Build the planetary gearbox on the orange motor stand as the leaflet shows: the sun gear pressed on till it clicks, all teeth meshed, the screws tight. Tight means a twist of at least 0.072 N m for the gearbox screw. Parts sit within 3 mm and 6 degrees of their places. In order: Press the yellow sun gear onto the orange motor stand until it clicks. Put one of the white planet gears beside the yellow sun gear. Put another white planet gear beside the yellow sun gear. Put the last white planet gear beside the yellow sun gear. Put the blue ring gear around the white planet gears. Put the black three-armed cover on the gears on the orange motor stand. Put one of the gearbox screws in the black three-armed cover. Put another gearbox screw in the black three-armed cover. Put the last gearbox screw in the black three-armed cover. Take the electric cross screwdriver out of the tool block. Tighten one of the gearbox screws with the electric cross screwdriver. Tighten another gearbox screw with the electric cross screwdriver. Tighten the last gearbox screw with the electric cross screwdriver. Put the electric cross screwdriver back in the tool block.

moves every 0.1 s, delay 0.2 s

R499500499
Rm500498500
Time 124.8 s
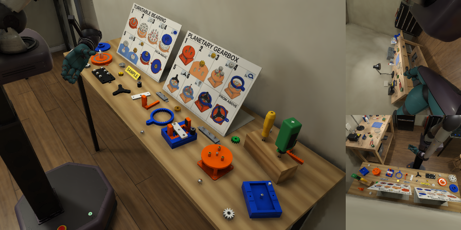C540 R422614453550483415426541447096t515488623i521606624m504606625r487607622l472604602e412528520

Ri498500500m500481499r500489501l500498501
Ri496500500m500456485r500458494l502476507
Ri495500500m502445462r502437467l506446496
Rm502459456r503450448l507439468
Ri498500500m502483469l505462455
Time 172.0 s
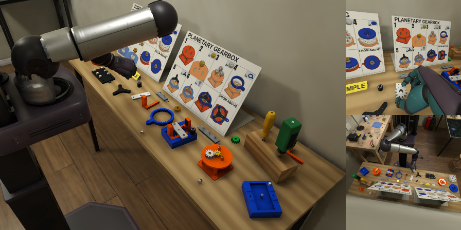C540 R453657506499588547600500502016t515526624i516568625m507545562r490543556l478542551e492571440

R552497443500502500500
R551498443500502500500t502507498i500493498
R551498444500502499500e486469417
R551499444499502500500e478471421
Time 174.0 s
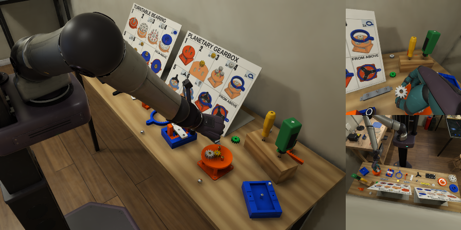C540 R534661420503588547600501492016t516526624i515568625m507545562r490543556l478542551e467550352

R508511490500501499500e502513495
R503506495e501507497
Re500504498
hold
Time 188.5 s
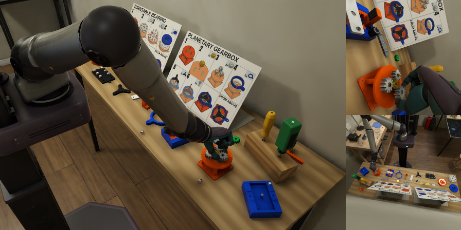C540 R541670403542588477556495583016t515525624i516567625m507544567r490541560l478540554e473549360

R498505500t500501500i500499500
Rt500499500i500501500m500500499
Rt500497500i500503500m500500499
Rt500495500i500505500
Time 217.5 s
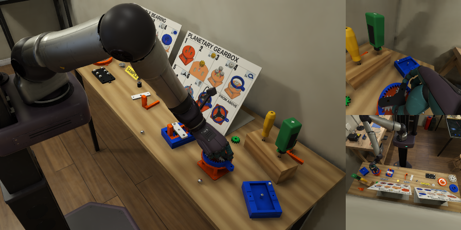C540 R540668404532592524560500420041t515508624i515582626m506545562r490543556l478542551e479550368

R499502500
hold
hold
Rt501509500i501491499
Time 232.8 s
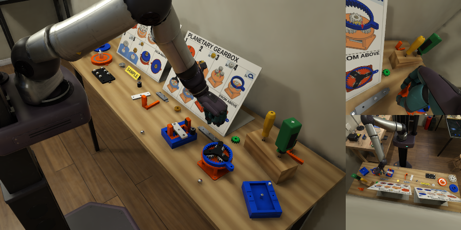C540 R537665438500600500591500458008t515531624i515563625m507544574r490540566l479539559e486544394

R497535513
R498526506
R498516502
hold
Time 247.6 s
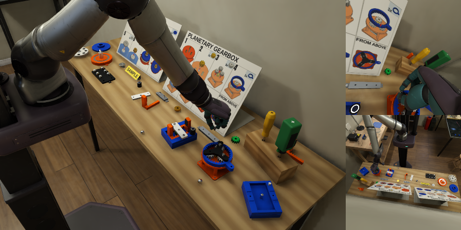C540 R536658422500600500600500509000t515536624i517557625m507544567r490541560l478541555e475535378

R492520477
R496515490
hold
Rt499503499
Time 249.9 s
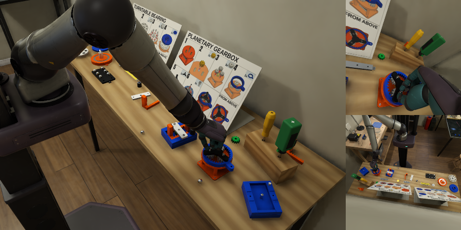C540 R532666407500600500600500509000t515536624i516557625m507544567r490542560l478541555e471542364

hold
hold
hold
R499501500
R498502500t500502500
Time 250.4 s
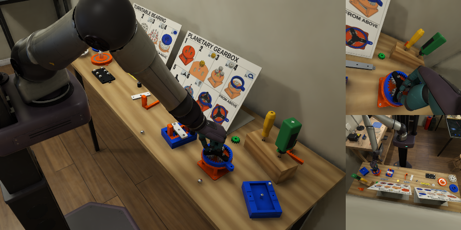C540 R532667407500600500600500509000t515536624i516557625m507544567r490542560l478541555e471543363

R499502500t500501500i500499500
Rt500499500i500501500
R499500500t500497500i500503500
hold
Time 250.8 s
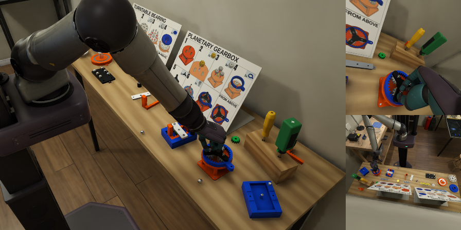C540 R532667407500600500600500509000t515535624i516557625m507544567r490542560l478541555e472543363

hold
Rt500499500
Ri499502500
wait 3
R499496501
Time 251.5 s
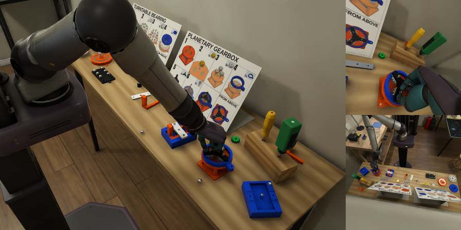C540 R532668407500600500600500509004t515533624i516560624m507544567r490542560l478541555e472543363

R499492501t501499500i500501501
R499485501t500499500i500501501m500500501r500500501l500500501
R499479500t500499500i500501500m500499503r500500502l500499502
R499479500t500499500i500501500m500498504r500500503l501498503
R499482500m500499504r500500503l501499503
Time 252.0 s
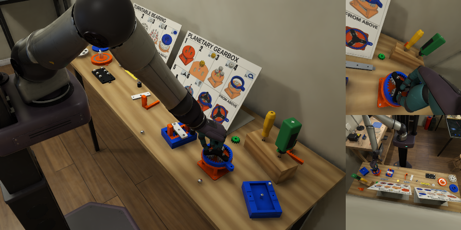C540 R532665407500600500600500509005t515532624i516561625m507544568r490542560l478540555e471542364

Ri500501500l500500502
R499494500m500501502r500500502l500500502
hold
Rm499501502
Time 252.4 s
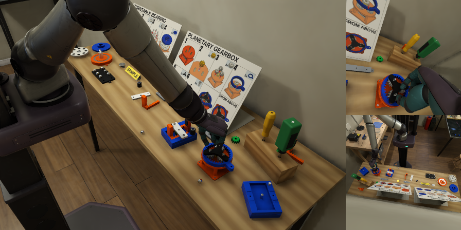C540 R532660407500600500600500509006t515532624i516562625m507543572r490541564l479539558e469536367

Rr500499501
hold
Rt500499500i499501500
Rt499494502i499507502m500500504
Rt499482503i500520503m499504521
Rt500469501i503531501m499525542
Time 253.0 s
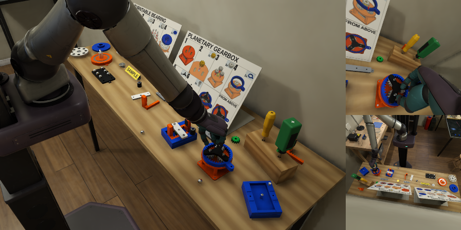C540 R532660407500600500600500509007t515531624i515563625m506544575r490541565l479539559e468535367

Rt501465498i506532498m499548543r500500501
Rt501473496i505522496m501556527
Ri506512497
Rm501519501
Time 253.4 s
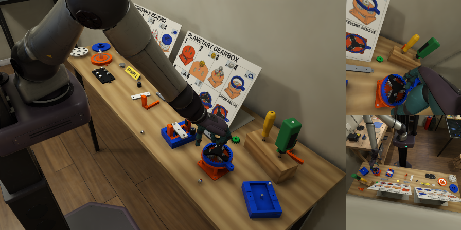C540 R532660407500600500600500509076t515497625i519598626m505577622r490540566l479539559e468535367

hold
hold
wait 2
R499493500t500508502i500494502m500495500e496495500
R499485500500499500500t500518502i500484502m500488500
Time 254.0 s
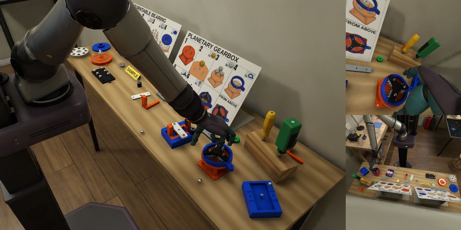C540 R532660407500600500600500509096t515488623i524606624m506606626r490540566l479539560e468535367

R502470500499497500500i500486501
R506457499497495500500t499512500i500490499m500489499
R514447500496493499500t499503500i500494499m500489500
R522443500496492499500t500503500i500496500m500495500
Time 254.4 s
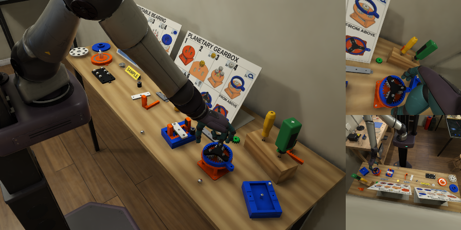C540 R532655407499600499599501511074t516504625i524591626m506595626r490540566l479539560e466532369

R532443500496492499500t500501500i499500500m501499500
R541445500496492498500t500506500i500499500m501500500r500500499l500500499e492474585
R550449500496491498500t500499500i500501500r500499500l501500500
R557456499496491498500t500503500i500497500m500497500r500500499l500500499
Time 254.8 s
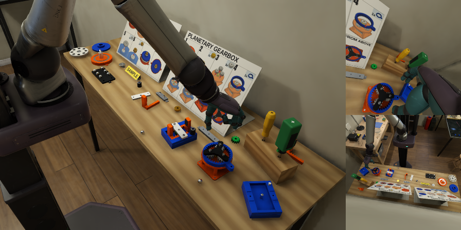C540 R539638406500600495598501519065t515507625i524587625m506588625r490540566l479539560e461517389

R563466496495491499500t500499500i500499500m499500500r500500501l500500501
R567475496495491498500t500505500i500497500m500498500r500500499l500500499
R569485496495491498500t500499500i500500499m500499500r500500501l500500501
R570493496495491498500i500501500
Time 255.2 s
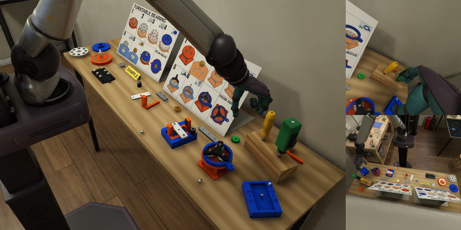C540 R558625406502600491596500529062t515509625i524585625m506587625r490540566l479539559e463516409

R566502496496491498500i500501500
R559509497496492498500
R545515498497494498500
R529517498
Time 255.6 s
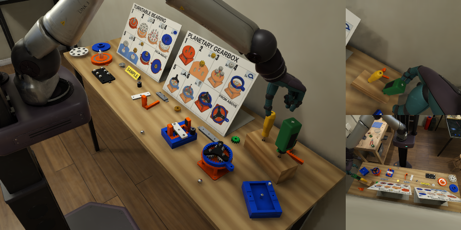C540 R580623404505599486592501538062t515509625i524586625m506586625r490540567l478539560e475527412

R515514499499498498500
hold
hold
hold
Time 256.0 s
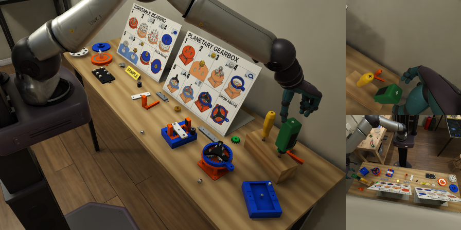C540 R590628404506599484591501542062t515509625i524586625m506586625r490540567l478539560e484538411

hold
R498505500500501500500
R498511500500503500500
R498519500
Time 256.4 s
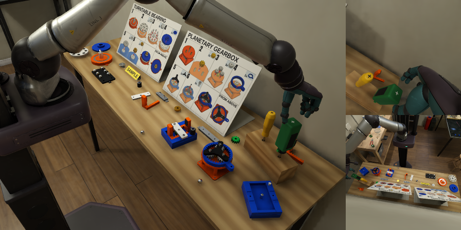C540 R590629404507598484591500542062t515509625i524586625m506586625r490540567l478539560e485538411

R499524500
R499524500
R499522500
R499514500
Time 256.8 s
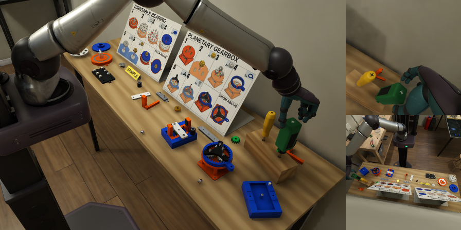C540 R590635404507598484592500540062t515509625i524586625m506586625r490540567l478539560e486540411

R498507500
hold
Rt500505500i500494500m500494500
Rt500511500i500488500m500488500
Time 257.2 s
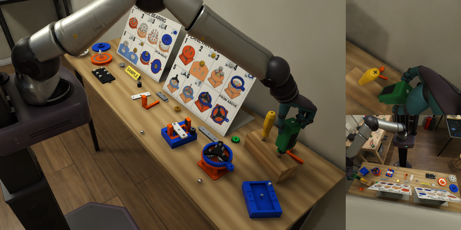C540 R590640404507598484592500540062t515509625i524586625m506586625r490540567l478539560e487543410

Rt500511500i500488500m500488500
Rt500511500i500488500m500488500
Rt500510500i500490500m500495500
Rt500503499i500498500m500498499r500500499
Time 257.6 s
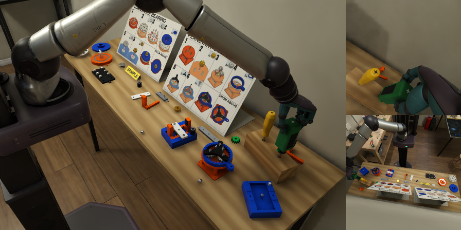C540 R590640404507598484592500540041t515518625i524574625m506574626r490540567l478539560e487543410

Rt501516496i499494498m500493497r500500497l501501498
Rt503528491i498489496m499488495l501500497
Rt503531490i498486496m499486495r500500497l501500497
Rt503532490i498483496m499483494r500500497l501500497
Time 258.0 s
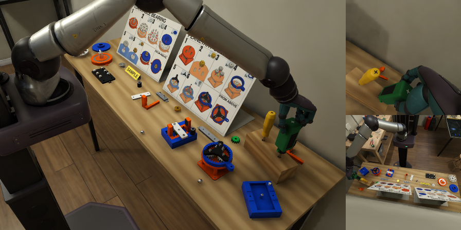C540 R590640404507598484592500540037t515520624i524572625m507572625r490540565l479539559e487543410

Rt503531491r500500497
Rr500500497l500500498
Rt503531490m500484495r500500497l500500498
hold
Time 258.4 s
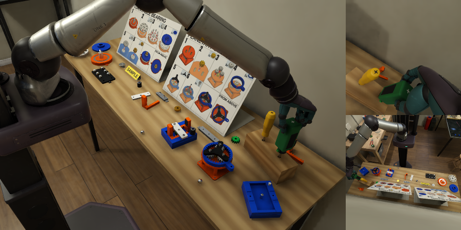C540 R590640404507598484592500540036t515520624i523571625m506571625r491540561l480539555e487543410

Rr499501497l500501498
R499497500
R499492500
R499483500r500501499l500501499
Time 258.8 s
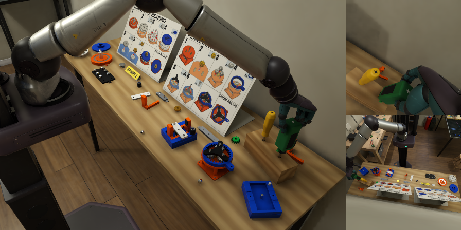C540 R590640404507598484592500540036t515520624i524571625m507571625r490540558l479540553e487543410

R499467501
R497451501
R491439501500499500500r500501499l500501499e481471509
R481435501500497500500e474464507
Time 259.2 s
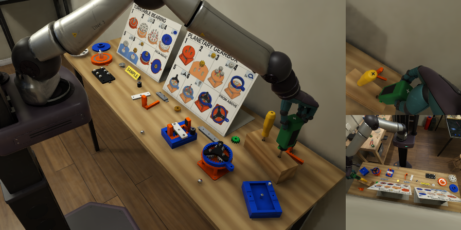C540 R590634404507598484592500540036t515521624i524572625m507571625r490541557l478541552e486541411

R463443501500495500500
R446455502500492500500
R433469503500491500500
R427480504500490500500
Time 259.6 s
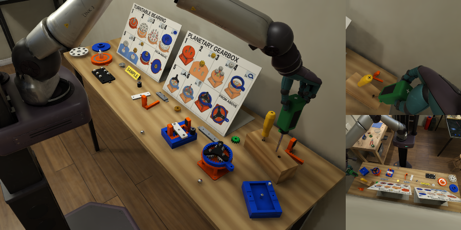C540 R584616404508598484590500543036t515521624i524572625m507571626r490542556l478542551e479531412

R424489504500490501500
R423495505500490501500
R422501504500489501500
R424505504501490501500
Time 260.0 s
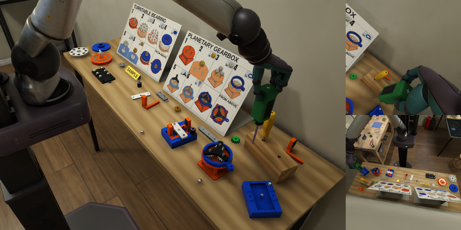C540 R562610405510598485585500552036t515521624i524572625m507571626r490542556l478542551e462515409

R431512503501491501500
R442517503500492501500
R459521502
R476520501
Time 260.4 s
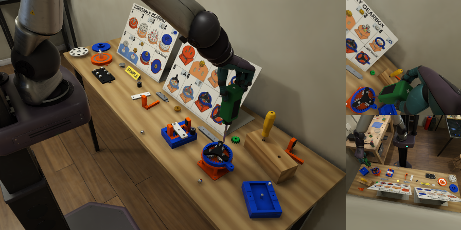C540 R540612407511599487580499561036t515521624i524572625m507571626r490542556l478542551e447506404

R488514500
hold
hold
hold
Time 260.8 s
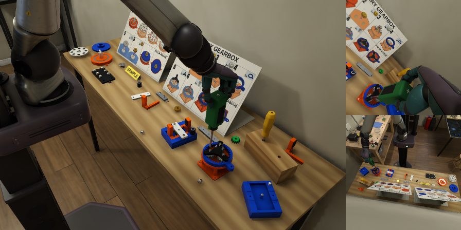C540 R532618407511599486577500563036t515521624i524572625m507571626r490542556l478542551e444505401

hold
R499500500501500499500
hold
R499500499
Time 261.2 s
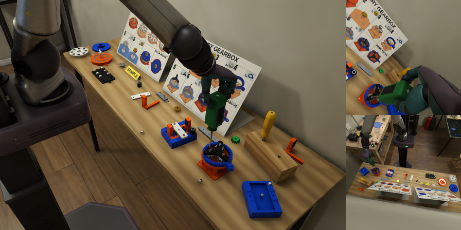C540 R532618407511599487577500563036t515521624i524572625m507571626r490542556l478542551e444505401

hold
hold
hold
hold
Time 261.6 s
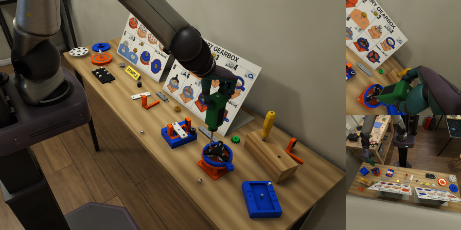C540 R532619407511599487577499563036t515521624i524572625m507571626r490542556l478542551e444506400

R499499500
hold
hold
hold
R500498499
Re501500503
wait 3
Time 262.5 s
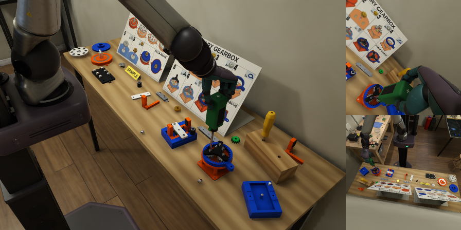C540 R532619407511599487577499563036t515521624i524572625m507571626r490542556l478542551e445506400

hold
R499500500
R499501500
R499503500t502531491m499483494r500501500
hold
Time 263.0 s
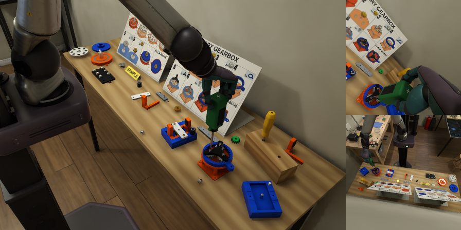C540 R532619407511599487577499563036t515521624i524572625m507571626r490542556l478542551e445506400

R498502499
hold
hold
R499499500
